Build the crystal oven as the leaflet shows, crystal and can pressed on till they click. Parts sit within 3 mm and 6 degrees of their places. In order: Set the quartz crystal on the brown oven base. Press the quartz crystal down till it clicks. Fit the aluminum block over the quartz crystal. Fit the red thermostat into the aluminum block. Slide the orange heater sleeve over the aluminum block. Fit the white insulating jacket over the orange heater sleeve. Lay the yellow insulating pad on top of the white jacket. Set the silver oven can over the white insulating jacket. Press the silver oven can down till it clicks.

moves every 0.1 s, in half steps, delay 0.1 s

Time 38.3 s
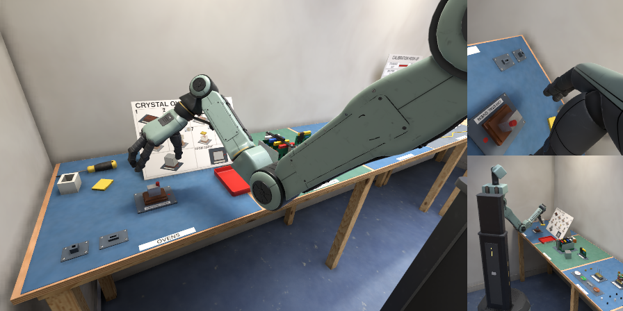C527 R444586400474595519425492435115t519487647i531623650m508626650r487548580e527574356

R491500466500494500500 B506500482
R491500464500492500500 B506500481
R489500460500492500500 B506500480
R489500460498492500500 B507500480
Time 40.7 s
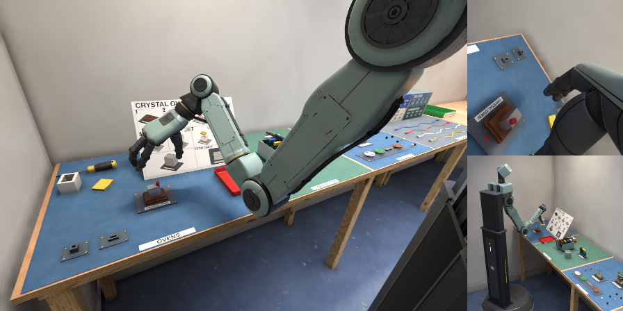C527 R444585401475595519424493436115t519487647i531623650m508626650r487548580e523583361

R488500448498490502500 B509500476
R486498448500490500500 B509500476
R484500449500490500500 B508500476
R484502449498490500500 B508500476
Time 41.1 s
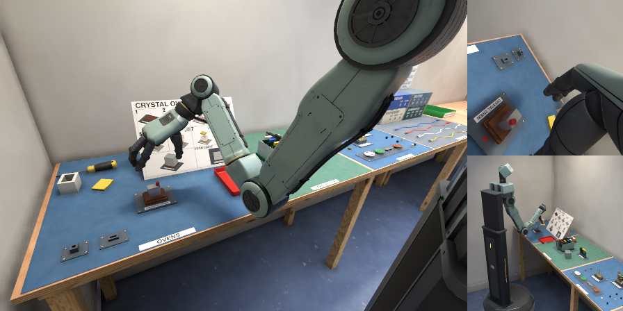C527 R444585401474595519424493436115t519487647i531623650m508626650r487548580e522585362

R486500448498490500500 B508500476
R487500450500490500500 B508500476
R487500452500490500500 B508500477
R485500452500490500500 B508500477
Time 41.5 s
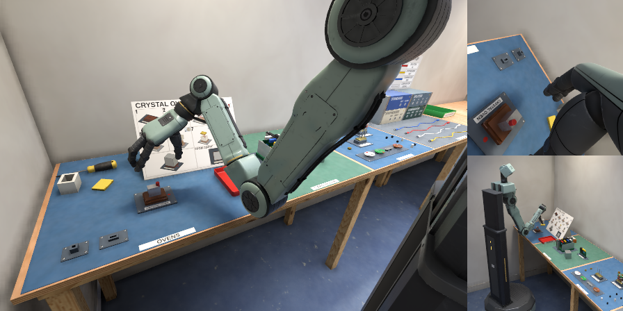C527 R444586400474595519424493436115t519487647i531623650m508626650r487548580e522586363

R485500452498490500500 B507500477
R485500452498492500500 B507500478
R485498452500492500500 B508500479
R485500454500490502500 B508500479
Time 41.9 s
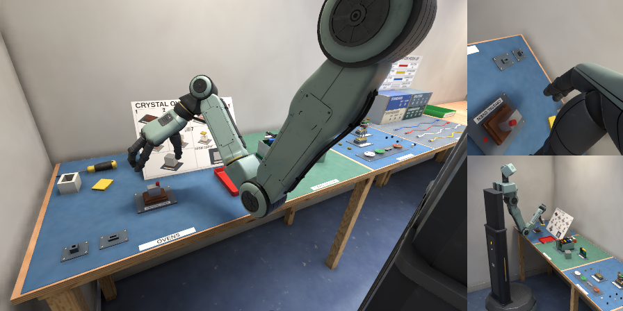C527 R443586400475595519424493436115t519487647i531623650m508626650r487548580e522587364

R485502456498490502500 B507500479
R487500456498492500500 B506500480
R489498456500492500500 B506500481
R489498458500492500500 B507500482
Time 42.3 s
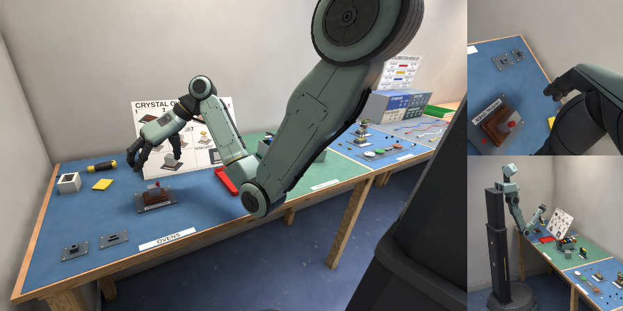C527 R443586400474595519424492435115t519487647i531623650m508626650r487548580e522588365

R487500460500492500500 B507500482
R487502462500492500500 B506500482
R489500464498492500500 B505500483
R491498464498492500500 B505500484
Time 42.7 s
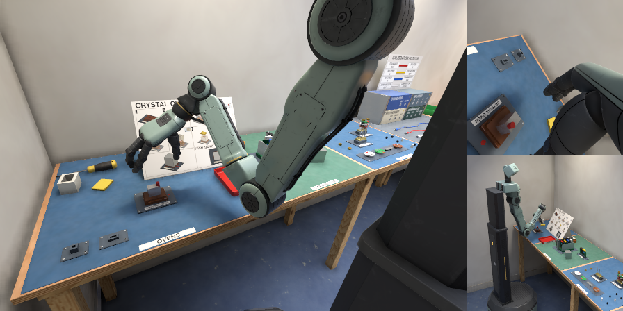C527 R442586399474595519424493435115t519487647i531623650m508626650r487548580e522588366

R491500464500492500500 B506500485
R489500466500494502500 B506500485
R489500470500494502500 B505500486
R491500472500494500500 B504500487
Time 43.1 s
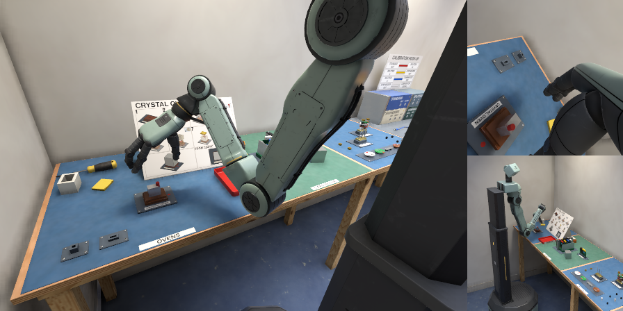C527 R442585398474595519425492434115t519487647i531623650m508626650r487548580e522589367

R493500470498494500500 B504500488
R493500472498494500500 B504500488
R493500476500496500500 B504500489
R493500478500496500500 B503500490
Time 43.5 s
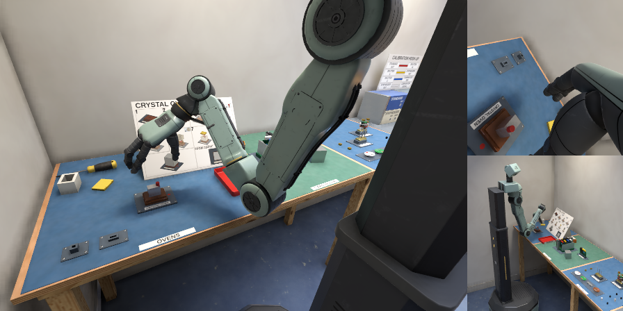C527 R442586398474595518425492434115t519487647i531623650m508626650r487548580e523589367

R493500478500494500500 B503500491
R493500478 B503500492
R495500482500496500500 B503500493
R494500484 B502500494
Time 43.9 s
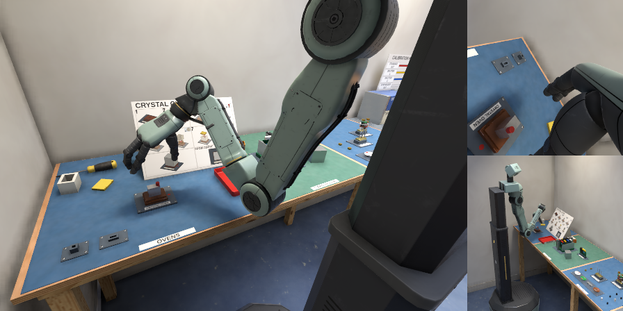C527 R441586397474595519426493434115t519487647i531623650m508626650r487548580e523589368

R494500486498496500500 B502500495
R496500486 B502500495
R496498490500498500500 B501500496
R496500492 B501500497
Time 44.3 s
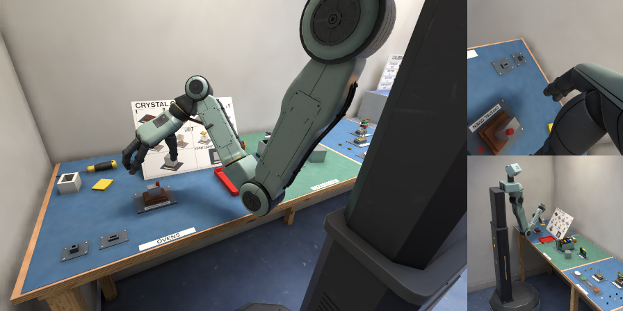C527 R441586397474595518426492433115t519487647i531623650m508626650r487548580e523590368

R498500492500498500500
R498500494
R498500496
R498500496
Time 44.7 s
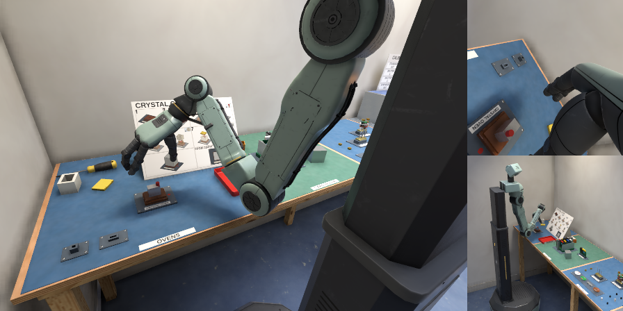C527 R440586396474595518426492433115t519487647i531623650m508626650r487548580e523590368

hold
hold
hold
hold
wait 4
